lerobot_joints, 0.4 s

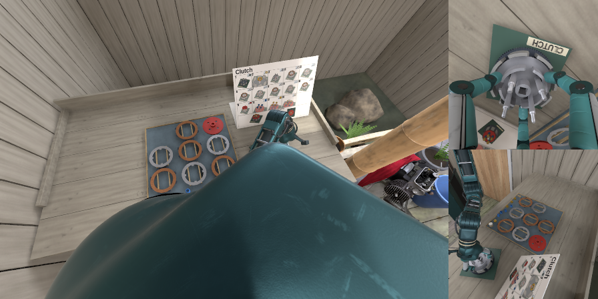R joints 82 28 80 -24 -76 -143, 105 -509 70, 0 0 -100, 50 87 0, 82, tips 0 -49 152, 42 24 152, -43 25 152. Torso joints 721. Base. Head -53 63. Camera 68 -51 776, 28 -36 -89, -79 -61 0
{"j1.pos": 82.3, "j2.pos": 28.2, "j3.pos": 80.2, "j4.pos": -23.9, "j5.pos": -76.1, "j6.pos": -143.4, "grip.pos": 55, "thumb_x.pos": 0.0, "thumb_y.pos": -49.3, "thumb_z.pos": 152.0, "index_x.pos": 42.3, "index_y.pos": 24.4, "index_z.pos": 152.3, "middle_x.pos": -42.7, "middle_y.pos": 24.7, "middle_z.pos": 152.4, "t1.pos": 721.3, "forward.pos": 0.0, "left.pos": 0.0, "turn_left.pos": 0.0, "pan.pos": -52.6, "tilt.pos": 62.8}

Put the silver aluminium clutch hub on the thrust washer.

{"j1.pos": 82.3, "j2.pos": 28.3, "j3.pos": 80.3, "j4.pos": -23.9, "j5.pos": -76.2, "j6.pos": -143.5, "grip.pos": 60, "thumb_x.pos": 0.0, "thumb_y.pos": -53.0, "thumb_z.pos": 152.1, "index_x.pos": 46.0, "index_y.pos": 26.3, "index_z.pos": 152.3, "middle_x.pos": -45.9, "middle_y.pos": 26.6, "middle_z.pos": 152.3, "t1.pos": 721.4, "forward.pos": 0.2, "left.pos": 0.0, "turn_left.pos": 0.0, "pan.pos": -52.5, "tilt.pos": 62.8}
